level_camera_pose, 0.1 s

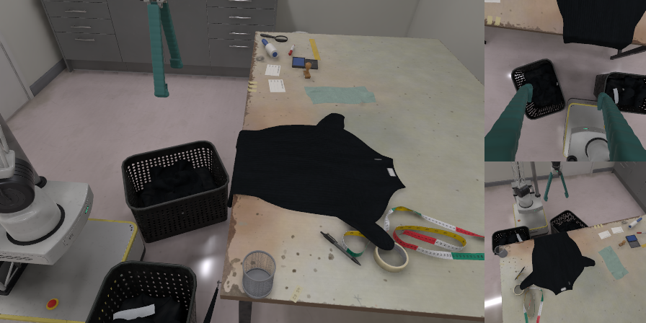R -256 547 1030, 0 100 0, -8 0 -100, 190. Camera 1617, 1 68 73, 100 -1 0
R436637508500600500492500400190

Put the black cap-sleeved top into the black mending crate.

R436637508500600500492500400150
